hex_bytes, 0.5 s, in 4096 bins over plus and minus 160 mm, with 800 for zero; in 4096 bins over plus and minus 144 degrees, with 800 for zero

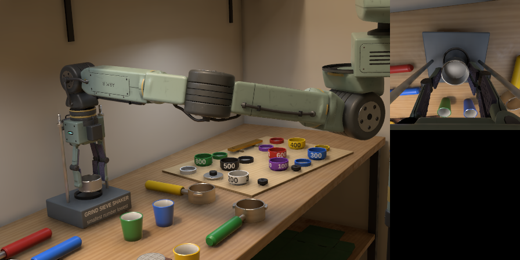R -280 408 1275, 0 100 0, 64 0 77, 56. Base. Camera 509, -1 23 97, 100 5 0

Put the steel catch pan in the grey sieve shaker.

87A7FD80280080080099A800800800
